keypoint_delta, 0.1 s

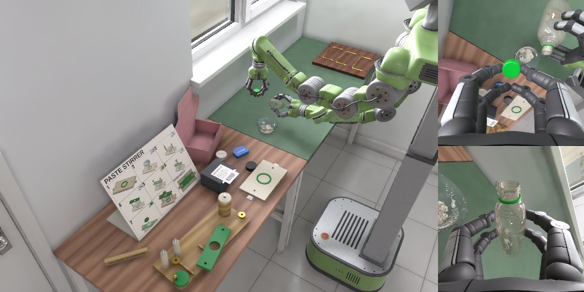R 304 1163 1637, -74 20 64, 23 -82 52, 40, tips 18 -28 146, 18 28 146, -18 28 146, -18 -28 146. L 186 1044 1561, 0 100 0, 100 0 -7, 25, tips 18 21 146, 18 -20 146, -18 -7 142, -18 7 142. Base. Camera 1275, 0 67 75, 100 0 0

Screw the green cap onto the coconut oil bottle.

R505494512495495488495534488t500529489i500460482m500460482r500540482 L500500500485500501515500499t500490497i500515495m500501500r500499500 B500500500
